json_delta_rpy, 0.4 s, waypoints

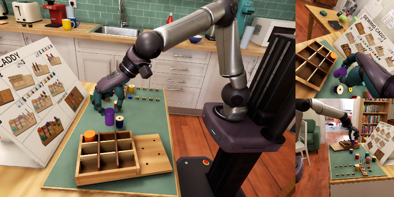R 598 158 975, 0 0 -100, 99 14 0, 26, tips 15 25 125, 24 67 126, 6 66 126, -10 41 57, -22 41 51. Base. Camera 551 626 1310, -13 -84 -52, -99 10 10

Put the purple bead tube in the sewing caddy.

{"arm": {"position": {"x": -45.3, "y": 50.7, "z": 6.7}, "rotation": {"roll": -0.1, "pitch": 0.0, "yaw": 0.5}, "grip": 0.12, "thumb": {"thumb_x": 1.7, "thumb_y": 16.5, "thumb_z": -4.6}, "index": {"index_x": -1.3, "index_y": -8.5, "index_z": -2.1}, "middle": {"middle_x": -0.2, "middle_y": -8.7, "middle_z": -3.0}, "ring": {"ring_x": -1.0, "ring_y": 1.0, "ring_z": -1.0}, "little": {"little_x": 0.3, "little_y": 0.2, "little_z": -0.5}}, "base": {"forward": -0.4, "left": -0.2, "turn_left": 0.0}}
